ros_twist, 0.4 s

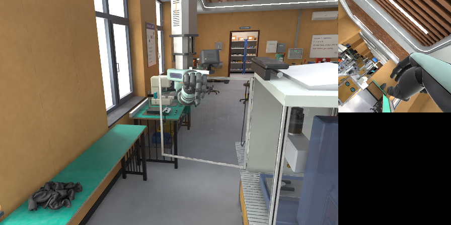R 611 -654 1640, 47 -68 -56, 49 -33 81, 20, tips 15 29 124, 22 65 125, 5 65 125, -11 40 66, -27 37 60. Base. Camera 1057 -1261 1825, -66 69 -30, 73 69 -3

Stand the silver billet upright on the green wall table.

twist: {linear: {x: 0.000, y: 0.000, z: -0.075}, angular: {x: 0.00, y: 0.00, z: 0.00}}
gripper: {position: 0.020}
thumb: {thumb_x: 0.000, thumb_y: 0.000, thumb_z: 0.000}
index: {index_x: 0.000, index_y: 0.000, index_z: 0.000}
middle: {middle_x: 0.000, middle_y: 0.000, middle_z: 0.000}
ring: {ring_x: 0.000, ring_y: 0.000, ring_z: 0.000}
little: {little_x: 0.000, little_y: 0.000, little_z: 0.000}
cmd_vel: {linear: {x: 0.000, y: 0.000}, angular: {z: 0.000}}
